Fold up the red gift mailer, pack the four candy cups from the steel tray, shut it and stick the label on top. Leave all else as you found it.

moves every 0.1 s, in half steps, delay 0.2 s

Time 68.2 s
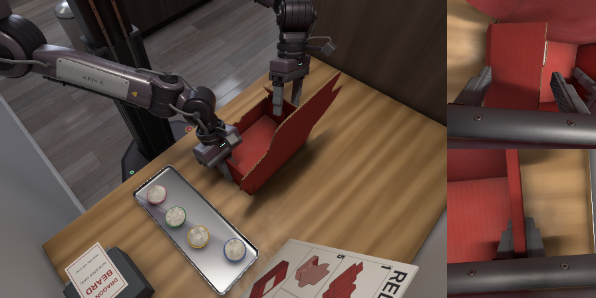C557 R500660331530590468429499430009e401576358 L535636365495586449435458436075e479579452

L489506491492500507500
hold
L490506493498502504500
hold
L492506494
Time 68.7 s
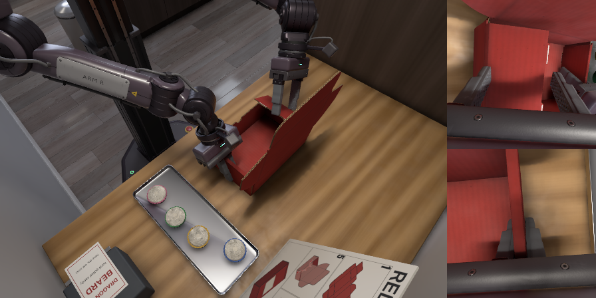C557 R500660331530590468429499430009e401576358 L534636364491583444438452438076e479579451

L492506494497500503460
L489508491497500503460
L484512486498500504460
L488516488499500502500
L494514495500502500460
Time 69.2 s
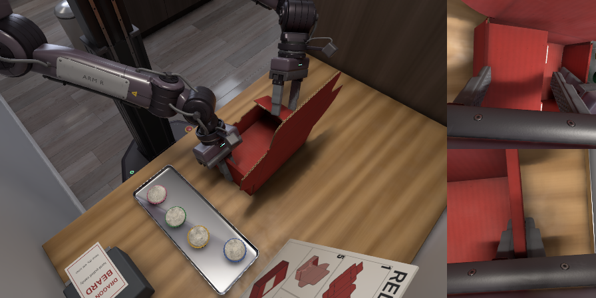C557 R500660331530590468429499430009e401576358 L534636364492583445438452438075e479579451

L498510499504502495460
L511510509515500487462
L514508513520500480500
L515508516522500477500
L513506515524500476500
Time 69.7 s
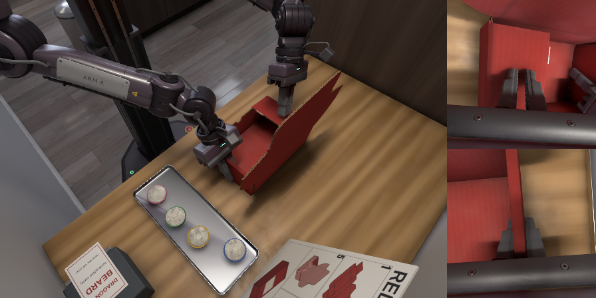C557 R500660331530590468429499430009e401576358 L535639365500589454433465434000e480579455

L512504512525500474500
L510504511525500474500
L508502510525500474500
L507502508524500476500
L506502507523500478500
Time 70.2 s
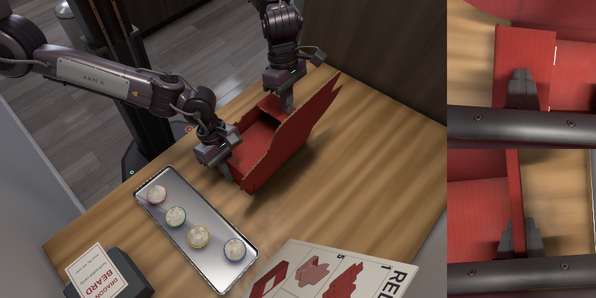C557 R500660331530590468429499430009e401576358 L538640368520594474429495430000e488578462

L504502506516500483500
L503502503
hold
hold
L501502503500500500540
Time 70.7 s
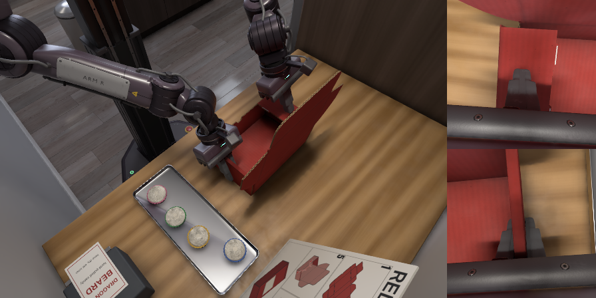C557 R500660331530590468429499430009e401576358 L539640369534593487430516431000e501574463

L500500504503498497540
L500498504506498496540
L500498504504500495540
L501496503503500497540
L500498500502500496537
L499502497497502497500
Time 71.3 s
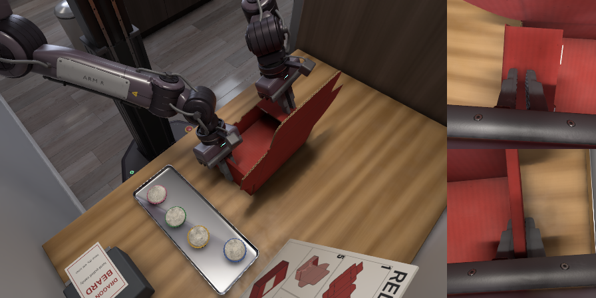C557 R500660331530590468429499430009e401576358 L539639370537593490431520430017e503574463

L498508499495502498500
L498514499493500501500
L498520499491500505500
L495522496489502506500
L494524495488502508500
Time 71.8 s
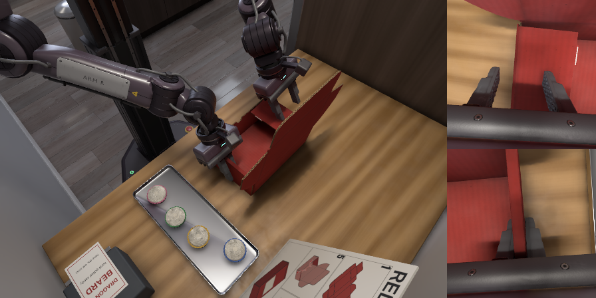C557 R500660331530590468429499430009e401576358 L538641369538592488431519430054e505573464

L493526492485500509500
L494528495483500508500
L498528499485500504500
L505528504488500501500
L509528509493502501500
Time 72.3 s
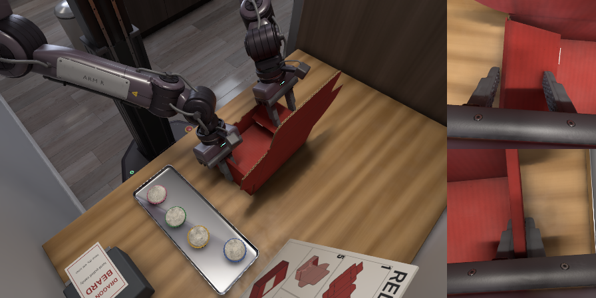C557 R500660331530590468429499430009e401576358 L537647367532591475430505429054e500574467

L514528513496500500500
L513526515497500497500
L511524514
L508522510
L505520504
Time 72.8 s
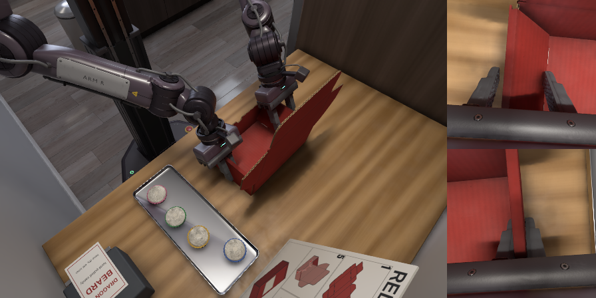C557 R500660332530590468429499430009e401576358 L539654369532589468430500429054e500574469

L502516501
L500514500
L502512501
L502514501
L502514501
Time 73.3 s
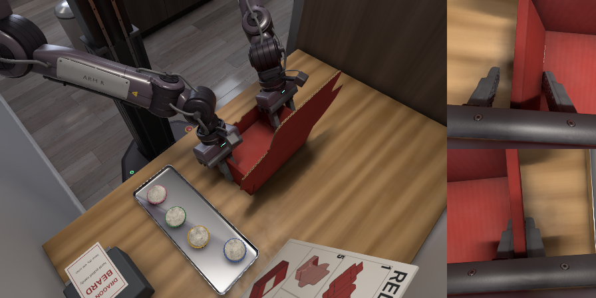C557 R500660332530590468429499430009e401576358 L540659371532589468429501429054e500574468

L502512501
hold
L504512502498500499500
hold
hold
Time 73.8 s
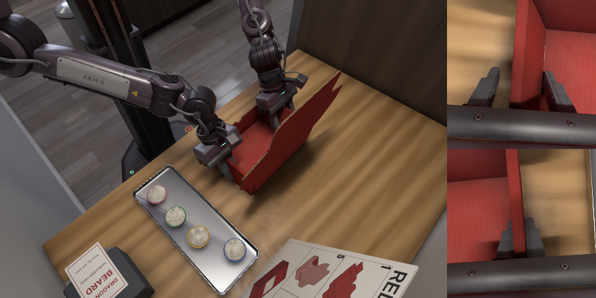C557 R500660332530590468429499430009e401576358 L539660371532589469429501429054e500574467

L504508502498500499460
L504506502498500499460
L504506502498500499460
L504504502
hold
L504504502498500499469
hold
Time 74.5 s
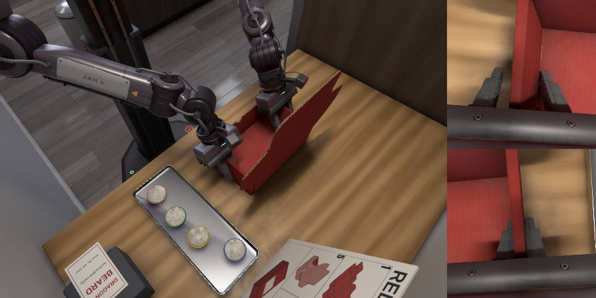C557 R500660332530590468429499430009e401576358 L539660370531590469429500429033e500574467

L504506502499500497500
hold
hold
L497508497
L497510497
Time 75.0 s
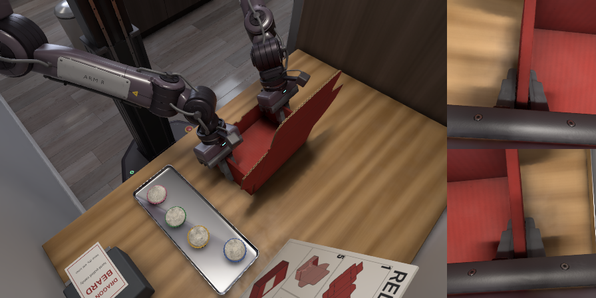C557 R501660332530590468429499430009e401576358 L540659371531590469430500429010e500574468

L497514497497500497497
L497518497
L495524496
L495526496
L495530496
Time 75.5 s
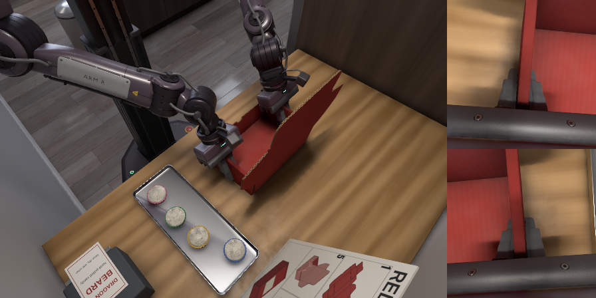C557 R501660332530590468429499430009e401576358 L540659371532589469430500429009e500574468

L495532496498500499500
L495534496
L495536496
hold
hold
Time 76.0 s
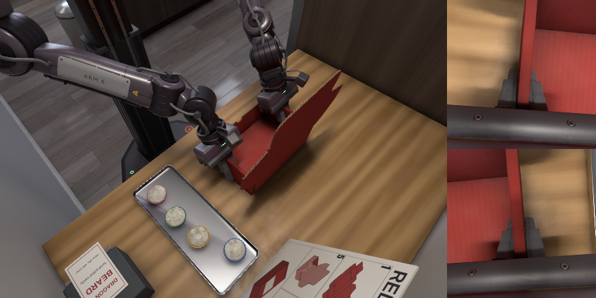C557 R501660332530590468429499430009e402576358 L540660371533589469430501429009e500574467

hold
hold
R498518504496502500540 L495536496500500500536
R498518504496502500540
R498518504496502500540
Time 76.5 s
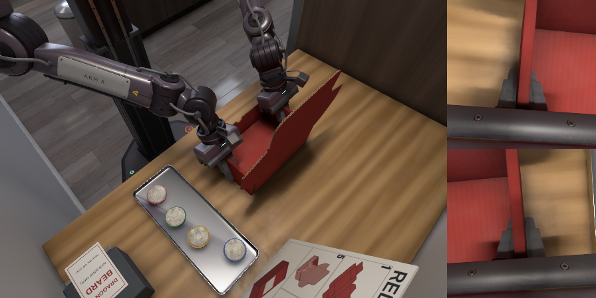C557 R501660332530590468429499430009e402576358 L540660371532589469430501429009e500574467

R498518504496502500540 L495534496498500499500
R498518504496502500540
L496532494497500497500
hold
R500518504495500498500
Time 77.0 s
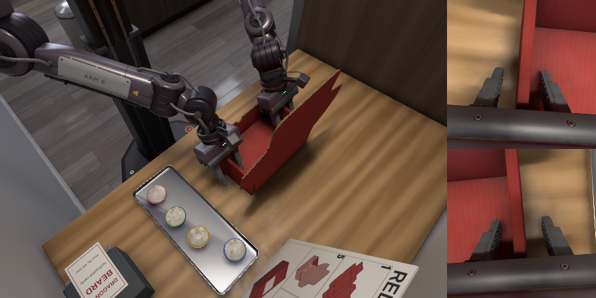C557 R500660332530590468429499430065e402576358 L540660371531590469429500429045e500575467

R500514504 L498528495
R498500504 L497514497
R498480504 L495494498e508496512
R500442500 L493458501
R496408500 L493422506496502494500
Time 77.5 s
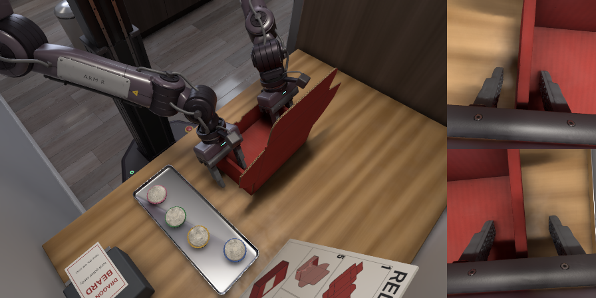C557 R500659332530590468429499429068e401576358 L540660371530590469429500429045e500575467

R478398501498502499500 L497406512497518497500
R459410494501500503500 L508408512498532499500
R430448486505500504500 L522424510499542502500
R404484478508500506500 L528440506501550503500
R392502477510498507500e421498543 L530446507501552503500
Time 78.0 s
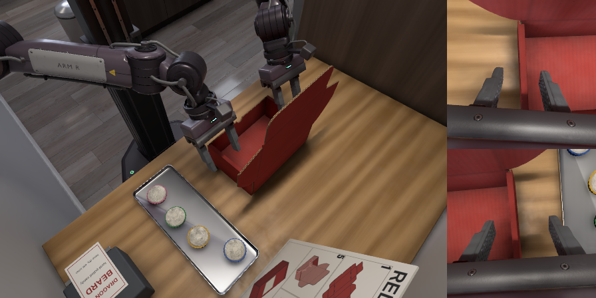C557 R495636331530590468429498430068e391576356 L540639373526589463418500442045e501572477

R389506478510498507500 L526446510500552504500
R389510478508500506500 L525446512500552504500
R394518476508500506500 L526448510501552503500
R414540472506500505500 L529450504501552503500e573460465
R436556471503500503500 L530454496500552504500e584446461
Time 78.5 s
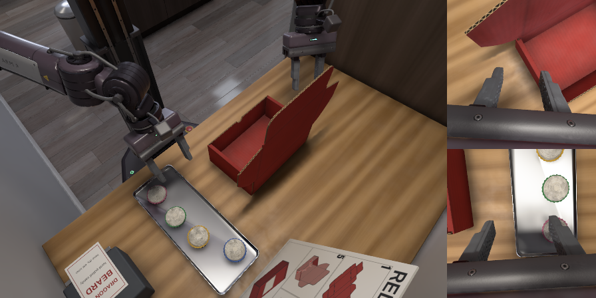C557 R463638324524594477430501429068e368575372 L549623376501590456400497492045e513567473

R461550475 L532462488502550505500e581438451
R480534482 L532466482503550503500e576434440
R489516491 L534466478501552503500e566432427
L530466477498550504500e561420420
L527470479498546504500e553410418
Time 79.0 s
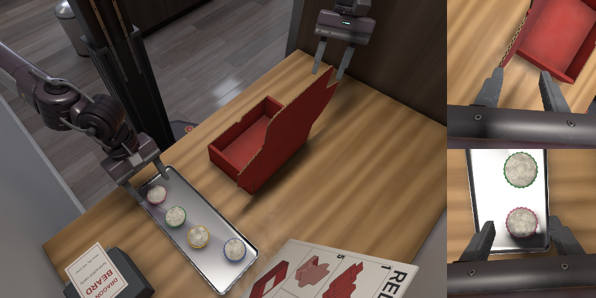C557 R453649318522595478430500429068e365574373 L558614372479590461407494536045e531554463

L527474484501540503500e540406413
L519478487502532501500e522422418
L517482492501522498500e508442435
L508490497e503468460
R499500502 L502494501500502500500
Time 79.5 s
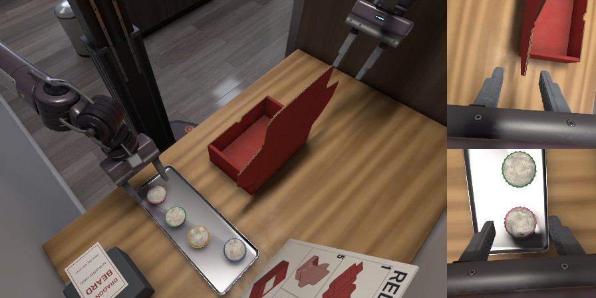C557 R453649318522595478430500429068e364574373 L565607367463589472427491568045e543532442

hold
hold
hold
hold
hold
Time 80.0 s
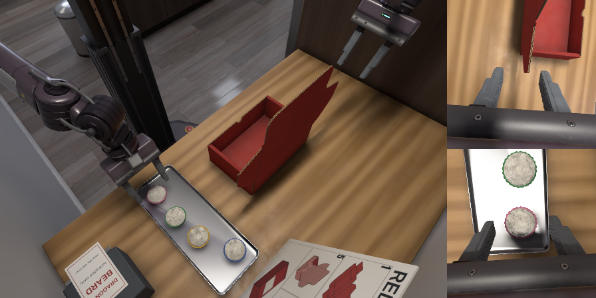C557 R453649318522595478430500429068e365574373 L567606367463589473429491570045e544527438

R499502502 L492498503
hold
hold
hold
L497500503
R497502503 L495502502
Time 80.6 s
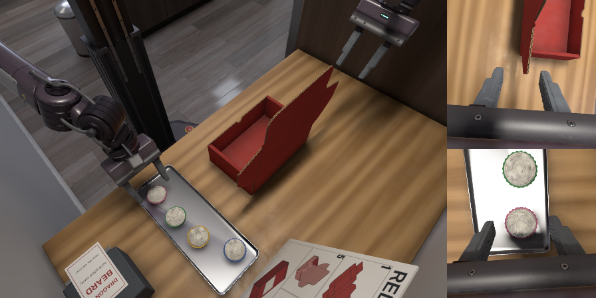C557 R453649318522595478430500429068e365574373 L566606367463589473429491570045e544528439

R494510508500502500500 L492508499
R492522512500504500500 L488516497499502497500
R494538508 L481530494497502497500e499506497
R497542503 L478538490e495506496
R498532499 L479540488497502497500e493510490
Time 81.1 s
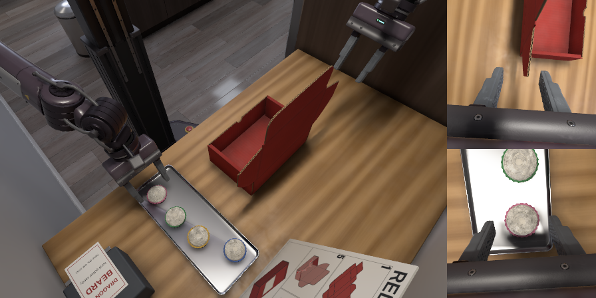C557 R452653320522595478428500430068e364573373 L565610366463589473429493571045e543529438

R499520502 L479538488e490514489
L484526493498500499500
L488514497498500499500
hold
L497500501
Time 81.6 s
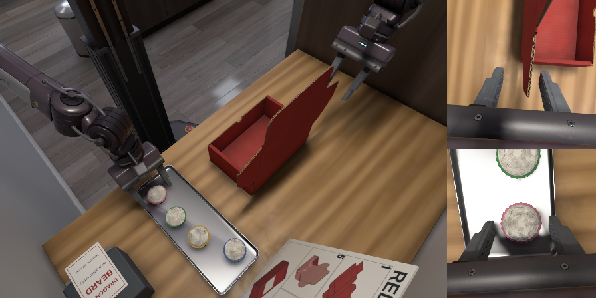C557 R452659320522595478428500430068e365574371 L560619363464589472430495571045e542532438

hold
hold
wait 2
L500496504
hold
hold
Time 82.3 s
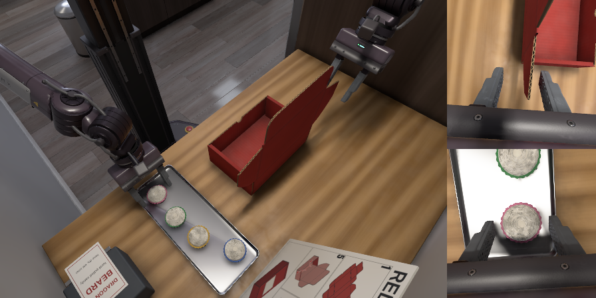C557 R452659320522595477428500430068e365574371 L560620363465589471430495572045e542532438

hold
R499502502e502500490
Re496492465
Re492486446
Re491482439
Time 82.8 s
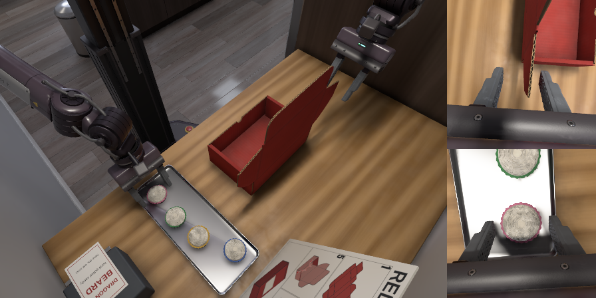C557 R452659320522595477428500430068e365574370 L560620363465589471430495572045e542532438

Re493480438
Re497478439
Re501478439
Re505476441
Re509476442
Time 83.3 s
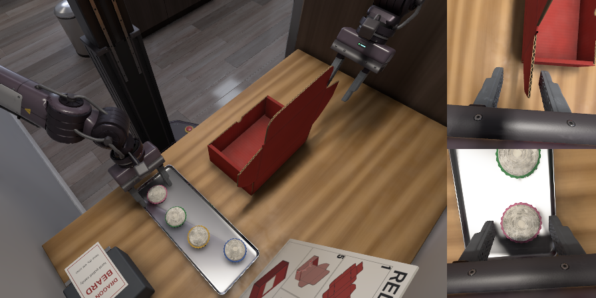C557 R452659320521595477428500430068e362567351 L560620363465589471430495572045e542532438

Re511474446
R497500501501500498480e512480459 L497498501500500500460
R497498501e506490481 L497498501500500500460
L497498503500500500460
hold
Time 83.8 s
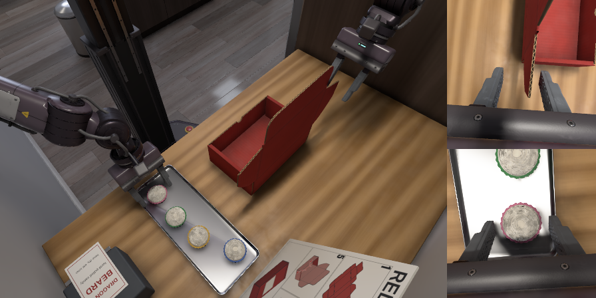C557 R452659320522595478428500431067e363561340 L560620363465589472430495572045e542532438

L497498503500500500460
L497498503500500500472
R499490502
R499476502
R503452503500500500500
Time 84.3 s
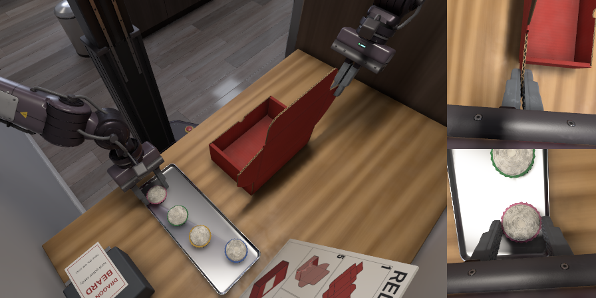C557 R452659320522595478428500430050e363561339 L560620363465589472430495572003e542532438

R511426514
R526414525
R545418536
R567438541e559540516
R587464540e586548519
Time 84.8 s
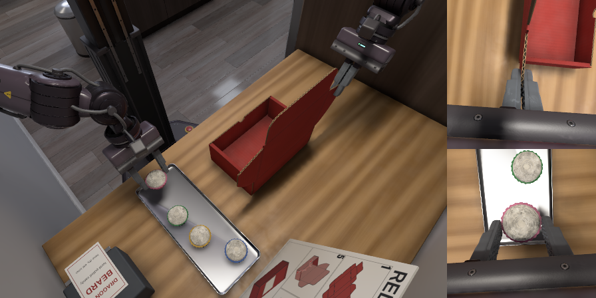C557 R456642324522595478428500430050e361559339 L560620363465589472430495572002e542532438

R600484537e600546521
R602494536e604536517
R602498536
R601498533
R600496532
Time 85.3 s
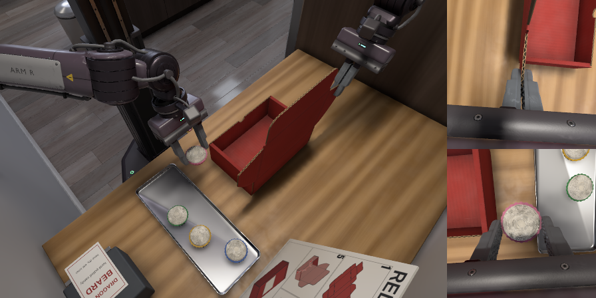C557 R485635335522595478428500430050e388571345 L560620363465589472430495572002e542532438

R601496533
R601496533500498500500
R600496532
R595506532
R590522530
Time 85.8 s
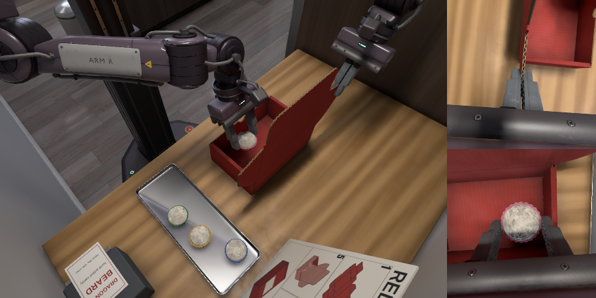C557 R511634343521595478429500430050e410571348 L561620363465589471430495572002e542532438

R565548521e585462517
R530578511e561470517
R504584502
R495570498
R495548498
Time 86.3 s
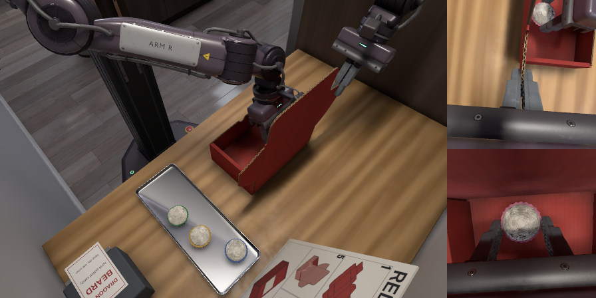C557 R529650350521595478429499430050e435562355 L561620363465589471430495572002e542532439

R494530499
R496518500
R494512499
R496504500
L496498500
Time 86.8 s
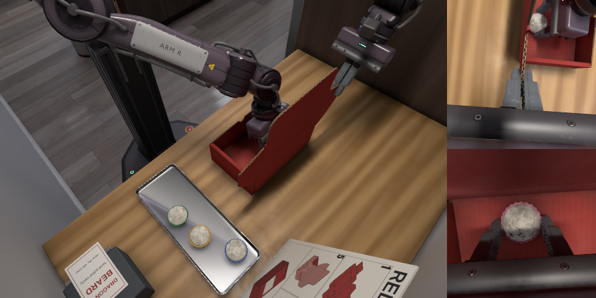C557 R529659349522595478429500430050e439561359 L561620363465589471430495572002e542532439

hold
hold
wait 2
L493498501
hold
hold
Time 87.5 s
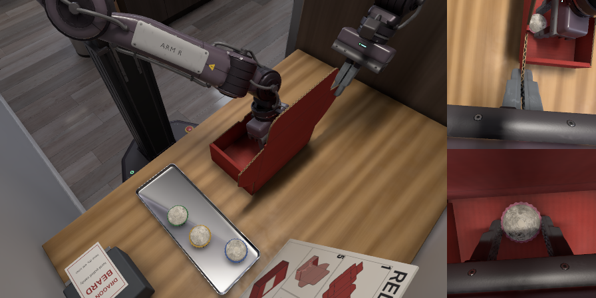C557 R529659349522595478429500430050e439561359 L561620363465589472430495572002e542532438

hold
R495500502500500500516
hold
hold
hold
hold
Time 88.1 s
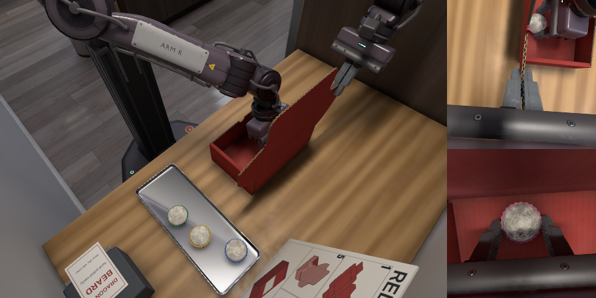C557 R529659349522595478429500430065e440561359 L560620363465589471430495572002e542532439

hold
R496488498
R495474498
R496450500
R497422503
R484410493
